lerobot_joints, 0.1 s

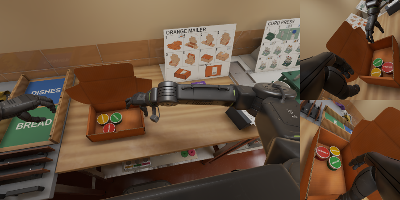R joints 60 42 -84 120 44 -48 29, 436 -9 123, 8 11 -99, 55 82 13, 76, tips 13 -5 104, 20 84 105, 5 83 105, -8 34 56, -18 33 50. L joints 38 100 -50 130 111 -30 -30, 402 284 235, 15 -15 -98, -66 73 -21, 24, tips 13 -22 104, 17 -58 105, 4 -58 105, -11 -58 102, -23 -60 92. Torso joints 823. Base. Head -10 54. Camera 125 -11 624, 58 -10 -81, -17 -98 0
{"right_j1.pos": 60.4, "right_j2.pos": 42.0, "right_j3.pos": -83.8, "right_j4.pos": 120.1, "right_j5.pos": 44.1, "right_j6.pos": -48.0, "right_j7.pos": 28.9, "right_grip.pos": 95, "right_thumb_x.pos": 12.9, "right_thumb_y.pos": -5.2, "right_thumb_z.pos": 104.5, "right_index_x.pos": 20.1, "right_index_y.pos": 83.7, "right_index_z.pos": 105.4, "right_middle_x.pos": 5.3, "right_middle_y.pos": 83.5, "right_middle_z.pos": 105.2, "right_ring_x.pos": -8.2, "right_ring_y.pos": 33.8, "right_ring_z.pos": 55.5, "right_little_x.pos": -17.8, "right_little_y.pos": 32.5, "right_little_z.pos": 50.1, "left_j1.pos": 37.9, "left_j2.pos": 99.9, "left_j3.pos": -49.9, "left_j4.pos": 129.6, "left_j5.pos": 110.5, "left_j6.pos": -29.7, "left_j7.pos": -29.7, "left_grip.pos": 29, "left_thumb_x.pos": 12.9, "left_thumb_y.pos": -21.5, "left_thumb_z.pos": 104.1, "left_index_x.pos": 17.3, "left_index_y.pos": -57.8, "left_index_z.pos": 105.0, "left_middle_x.pos": 3.6, "left_middle_y.pos": -57.7, "left_middle_z.pos": 105.4, "left_ring_x.pos": -10.7, "left_ring_y.pos": -58.0, "left_ring_z.pos": 102.3, "left_little_x.pos": -23.2, "left_little_y.pos": -60.0, "left_little_z.pos": 92.1, "t1.pos": 823.1, "forward.pos": 0.0, "left.pos": 0.0, "turn_left.pos": 0.0, "pan.pos": -10.0, "tilt.pos": 54.0}

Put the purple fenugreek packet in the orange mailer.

{"right_j1.pos": 57.5, "right_j2.pos": 53.2, "right_j3.pos": -80.9, "right_j4.pos": 124.3, "right_j5.pos": 40.1, "right_j6.pos": -48.1, "right_j7.pos": 35.6, "right_grip.pos": 95, "right_thumb_x.pos": 12.9, "right_thumb_y.pos": -5.2, "right_thumb_z.pos": 104.5, "right_index_x.pos": 20.1, "right_index_y.pos": 83.7, "right_index_z.pos": 105.4, "right_middle_x.pos": 5.2, "right_middle_y.pos": 84.0, "right_middle_z.pos": 105.2, "right_ring_x.pos": -8.2, "right_ring_y.pos": 33.7, "right_ring_z.pos": 54.9, "right_little_x.pos": -17.4, "right_little_y.pos": 32.5, "right_little_z.pos": 49.4, "left_j1.pos": 37.9, "left_j2.pos": 99.8, "left_j3.pos": -49.9, "left_j4.pos": 129.6, "left_j5.pos": 110.3, "left_j6.pos": -29.8, "left_j7.pos": -29.5, "left_grip.pos": 29, "left_thumb_x.pos": 13.0, "left_thumb_y.pos": -21.3, "left_thumb_z.pos": 104.1, "left_index_x.pos": 17.3, "left_index_y.pos": -57.8, "left_index_z.pos": 105.0, "left_middle_x.pos": 3.6, "left_middle_y.pos": -57.7, "left_middle_z.pos": 105.4, "left_ring_x.pos": -10.6, "left_ring_y.pos": -58.0, "left_ring_z.pos": 102.3, "left_little_x.pos": -23.2, "left_little_y.pos": -60.2, "left_little_z.pos": 92.1, "t1.pos": 823.1, "forward.pos": -0.1, "left.pos": 0.1, "turn_left.pos": 0.0, "pan.pos": -10.0, "tilt.pos": 54.0}
